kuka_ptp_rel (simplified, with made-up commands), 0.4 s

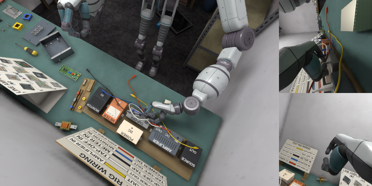R joints 44 20 -16 134 11 -77 37, 683 -99 1235, 61 30 -73, 78 -5 63, 5, tips 24 40 133, 26 77 135, 9 54 93. L joints 49 46 -43 78 125 -42 -147, 809 257 868, 82 -30 -48, 30 95 -9, 0, tips 23 -45 133, 27 -70 136, 9 -56 79. Torso joints 529. Base. Camera 932 239 1650, -31 -11 -94, -40 92 3

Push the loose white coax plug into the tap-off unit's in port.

R: PTP_REL {A1 -0.04, A2 0.05, A3 0.07, A4 -0.08, A5 0.09, A6 0.10, A7 -0.01}
R: GRIP(5.1)
L: PTP_REL {A1 0.35, A2 -0.63, A3 -0.27, A4 -0.24, A5 -0.63, A6 0.26, A7 0.44}
